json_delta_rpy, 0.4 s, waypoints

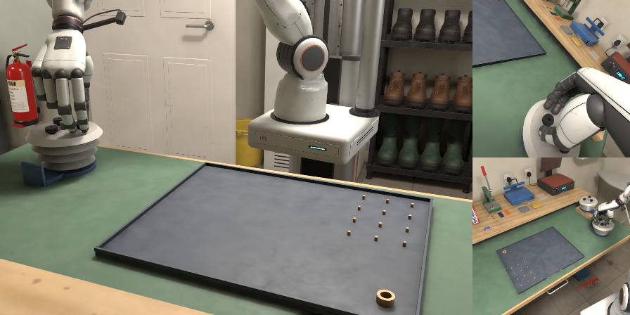R 619 -289 943, -1 1 -100, 83 55 0, 35, tips 21 38 177, 34 94 178, 9 94 178, -14 57 92, -31 56 82. Base. Camera 1359 528 1263, -81 -46 -36, -50 87 0

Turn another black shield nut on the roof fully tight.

{"arm": {"position": {"x": 0.9, "y": -9.7, "z": 38.5}, "rotation": {"roll": -0.4, "pitch": -0.3, "yaw": -6.0}, "grip": 0.25, "thumb": {"thumb_x": 0.4, "thumb_y": 0.6, "thumb_z": -0.2}, "index": {"index_x": 0.0, "index_y": -0.2, "index_z": 0.0}, "middle": {"middle_x": 0.0, "middle_y": -0.2, "middle_z": 0.0}, "ring": {"ring_x": 0.0, "ring_y": -0.1, "ring_z": 1.9}, "little": {"little_x": 1.1, "little_y": -0.7, "little_z": 2.6}}}
